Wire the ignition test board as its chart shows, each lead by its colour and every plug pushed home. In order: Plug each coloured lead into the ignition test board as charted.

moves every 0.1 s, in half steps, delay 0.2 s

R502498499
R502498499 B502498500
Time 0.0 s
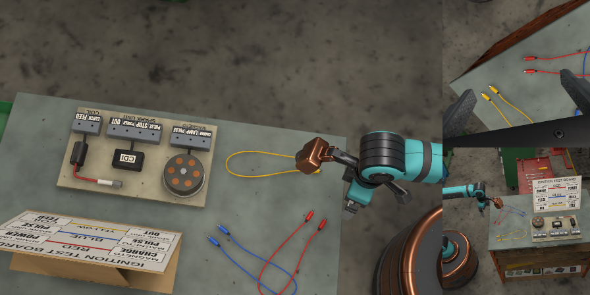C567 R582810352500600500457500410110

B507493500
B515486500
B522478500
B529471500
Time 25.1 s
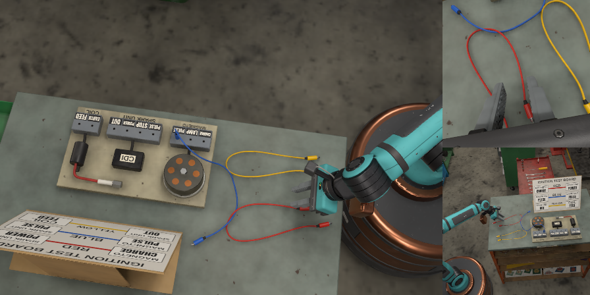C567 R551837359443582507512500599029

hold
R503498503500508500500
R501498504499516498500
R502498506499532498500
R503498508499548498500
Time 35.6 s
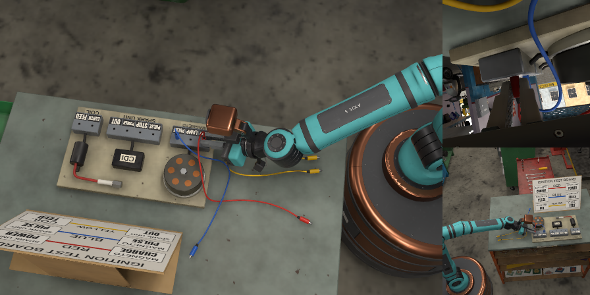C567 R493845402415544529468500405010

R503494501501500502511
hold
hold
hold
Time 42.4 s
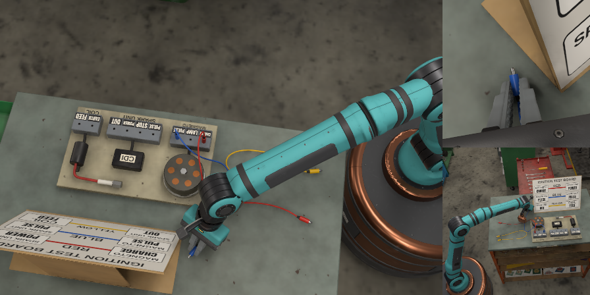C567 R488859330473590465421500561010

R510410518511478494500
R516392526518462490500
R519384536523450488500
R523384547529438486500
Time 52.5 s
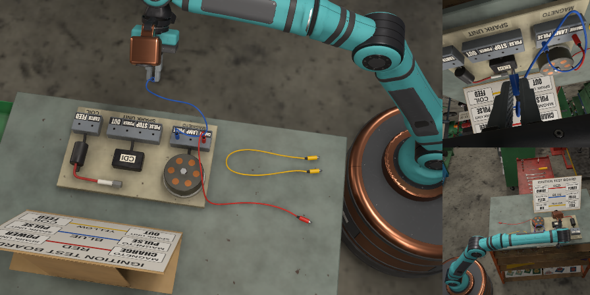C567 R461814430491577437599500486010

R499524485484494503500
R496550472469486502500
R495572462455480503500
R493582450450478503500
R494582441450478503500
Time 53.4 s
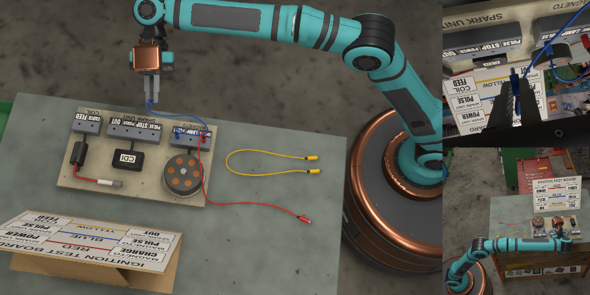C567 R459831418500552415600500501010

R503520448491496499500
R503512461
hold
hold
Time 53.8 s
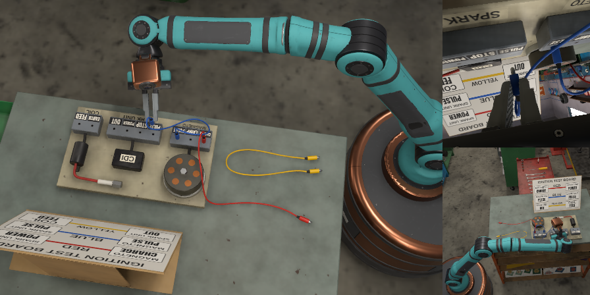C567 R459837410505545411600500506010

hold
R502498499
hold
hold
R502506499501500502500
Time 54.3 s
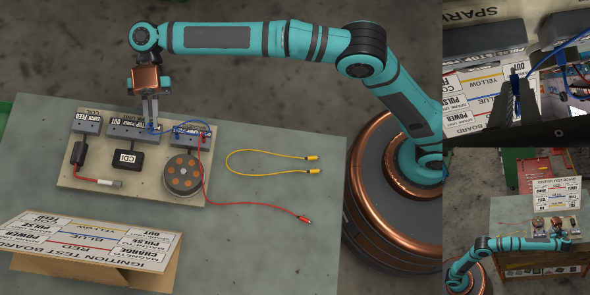C567 R459838407505544410600500506010

R503512497
R503516497
R504516499
R503514501
R503514501
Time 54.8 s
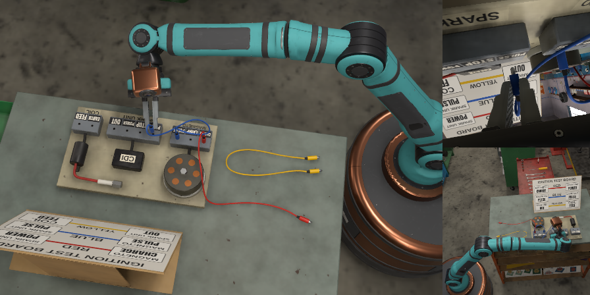C567 R459840407505544410600500506010

R503516501
R503520501
R501522502
R501524502
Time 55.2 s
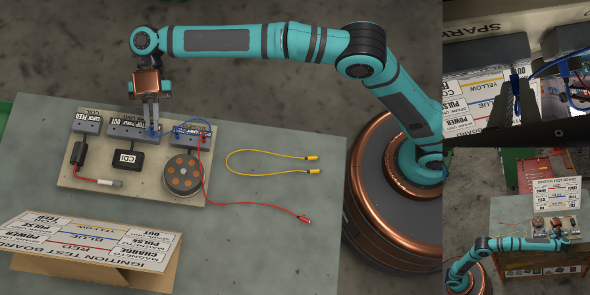C567 R459842406505544410600500506010

hold
hold
R503506501
R503500501
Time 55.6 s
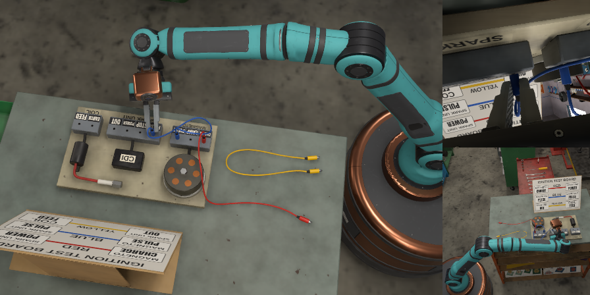C567 R459844407505543410600501506010

R503498501
R503496501
hold
hold
R503494501501500502511
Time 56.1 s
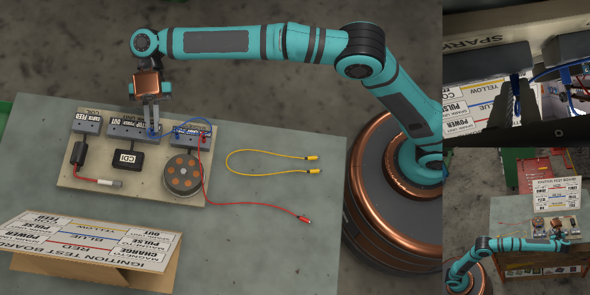C567 R459844407505543410600500506010

hold
hold
R503496501500500500500
hold
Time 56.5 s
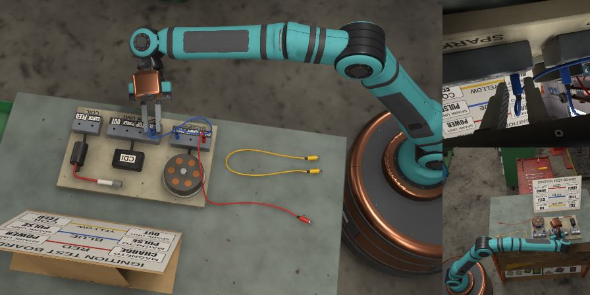C567 R459844407505544410600501506021

hold
R502488512502502499500
R504476524504504501500
R508454546511514500500
R516436562519524500507
R528424568530538500500
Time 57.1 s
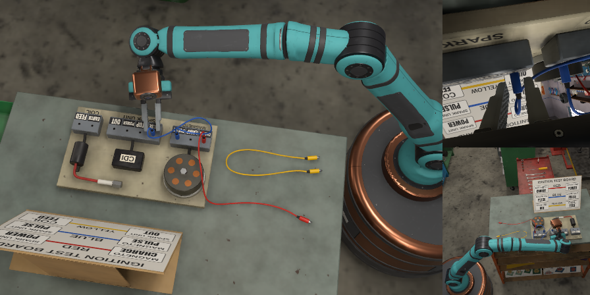C567 R459842408504545411600500505021

R543420561539550497500
R561428540547558494500
R577436519549564489500
R595448494550566485500
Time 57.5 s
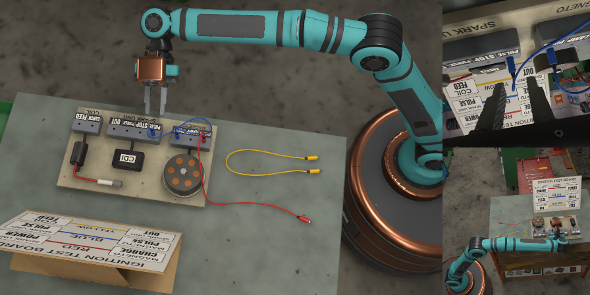C567 R463832418489557419599500486028

R609458472549566483500
R621470451546562480500
R628478436543560476500
R631488426537558474500
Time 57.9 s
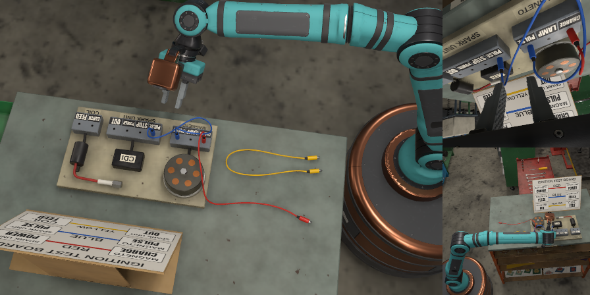C567 R476825417471577443589499454028

R630494418535556473500
R631500413530552472500
R629504408528550471500
R628510406525550470500
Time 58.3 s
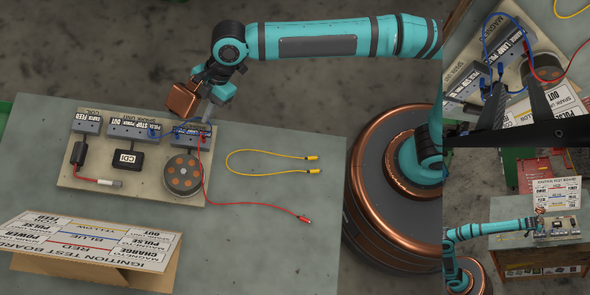C567 R495824405470590469571499429028

R627514402523550469500
R626516400520550465500
R625520398517550464500
R625524396514552461500
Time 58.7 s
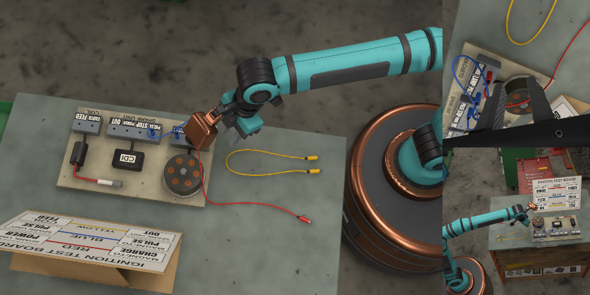C567 R512825393477596486553500415028

R624528395513554459500
R621534393510556456500
R619540394507558453500
R611544399502560451500
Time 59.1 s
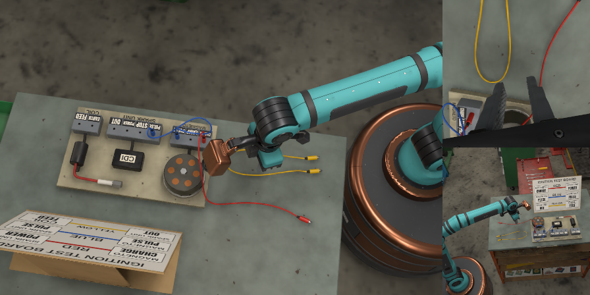C567 R533830375497600500524500403028

R601546409498562448500
R583544424495562449500
R565542439491558450500
R544534457490548461500
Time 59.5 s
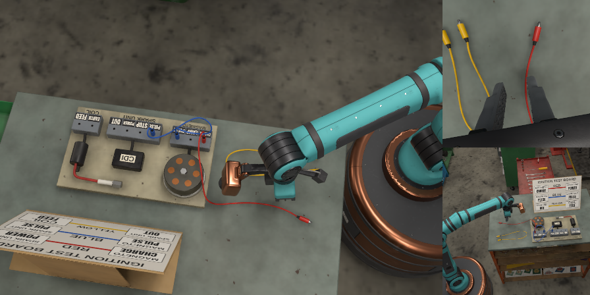C567 R547836362518598500497500400028

R526524472492536471500
R516512486
R508506493497510491500
hold
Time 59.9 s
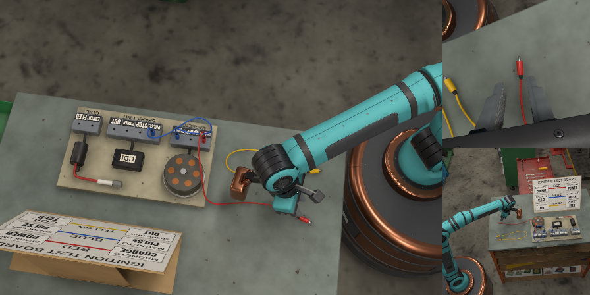C567 R555842354537592489470500405028

hold
hold
hold
R504508501498502501500
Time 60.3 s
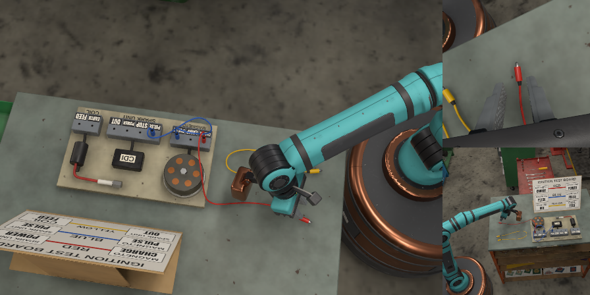C567 R556843353541590486466501406028

R508522499497506499500
R516546497497510499500
R521564495499512498500
R521570495
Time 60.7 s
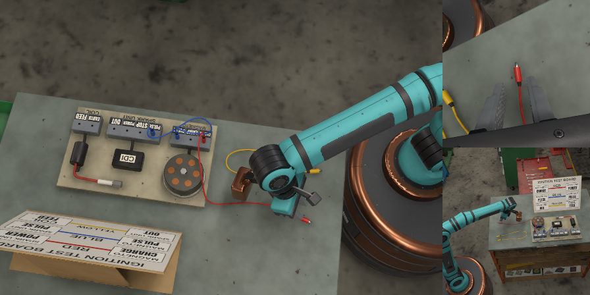C567 R557845353541590484465500406028

R519566493500506500500
R513550495
R511534496
R508518497
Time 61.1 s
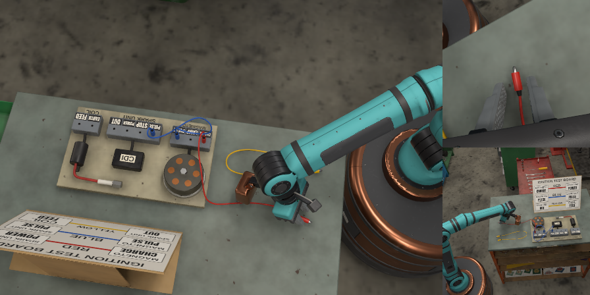C567 R559856351541590482460500408028

R506510500
hold
hold
hold
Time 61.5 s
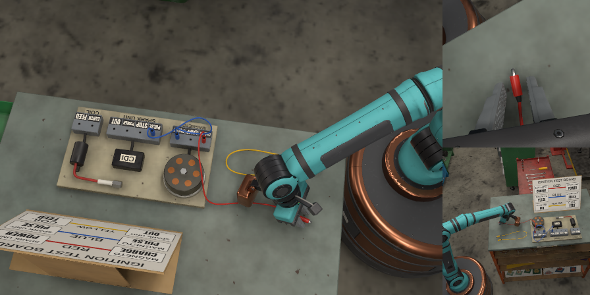C567 R560859351541590482460500408028

R502498499500500500472
hold
hold
hold
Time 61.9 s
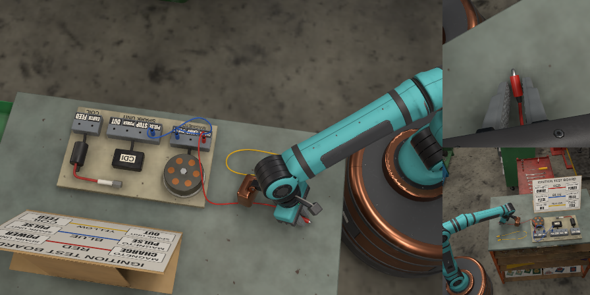C567 R560859351541590482460500408011

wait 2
R499486504501500504500
R495470510503498508500
R485444524507496519500
R472422540511492532500
R453406559517486547500
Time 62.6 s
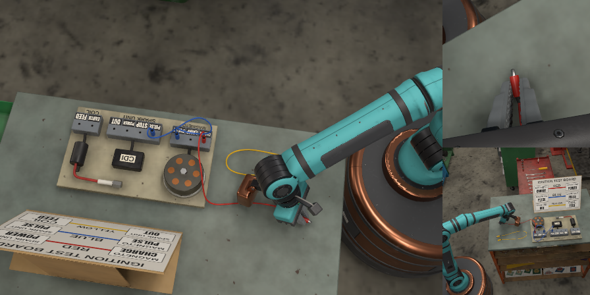C567 R560858351540590483460500408011

R438400575521482558500
R423402589523480564500
R412404599521478565500
R402410607518476562500
